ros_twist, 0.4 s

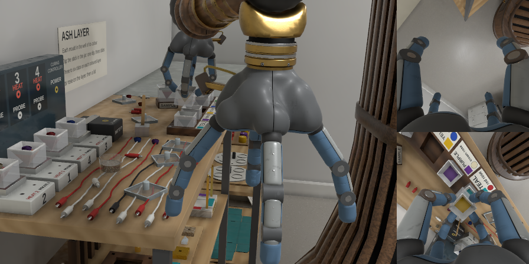R 469 -184 128, 11 -13 -99, 8 99 -12, 50, tips 0 -35 178, 34 0 178, 0 34 178, -34 -1 178. L 335 654 139, 0 0 -100, 0 -100 0, 195, tips 0 110 179, 110 0 179, 0 -110 179, -110 0 179. Camera 407 1224 399, 2 -96 -27, -100 -2 3

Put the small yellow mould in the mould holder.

right_twist: {linear: {x: -0.044, y: -0.233, z: -0.008}, angular: {x: -0.07, y: -0.06, z: -0.11}}
right_gripper: {position: 0.035}
right_thumb: {thumb_x: 0.000, thumb_y: 0.000, thumb_z: 0.000}
right_index: {index_x: 0.000, index_y: 0.000, index_z: 0.000}
right_middle: {middle_x: 0.000, middle_y: 0.000, middle_z: 0.000}
right_ring: {ring_x: 0.000, ring_y: 0.000, ring_z: 0.000}
left_twist: {linear: {x: 0.000, y: 0.000, z: 0.000}, angular: {x: 0.00, y: 0.00, z: 0.00}}
left_gripper: {position: 0.195}
left_thumb: {thumb_x: 0.000, thumb_y: 0.000, thumb_z: 0.000}
left_index: {index_x: 0.000, index_y: 0.000, index_z: 0.000}
left_middle: {middle_x: 0.000, middle_y: 0.000, middle_z: 0.000}
left_ring: {ring_x: 0.000, ring_y: 0.000, ring_z: 0.000}
